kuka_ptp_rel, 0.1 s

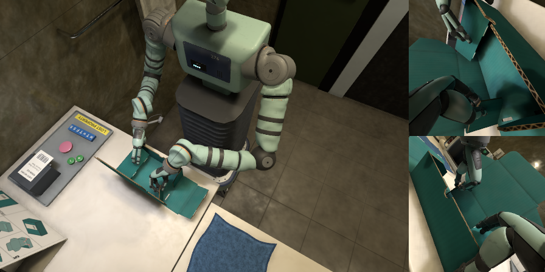R joints 6 19 -22 127 25 -74 30, 437 -130 867, 35 4 -93, 86 38 34, 79, tips 13 -7 104, 18 86 105, 3 83 106. L joints 44 26 -47 103 41 -80 14, 516 30 873, 47 26 -84, -45 89 2, 0, tips 13 -35 104, 17 -44 105, 1 -44 104. Torso joints 264. Base. Camera 656 328 1757, -42 -26 -87, -50 87 -2

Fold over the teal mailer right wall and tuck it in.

R: PTP_REL {A1 0.77, A2 3.48, A3 -0.42, A4 -0.84, A5 3.13, A6 3.31, A7 -3.34}
R: GRIP(78.2)
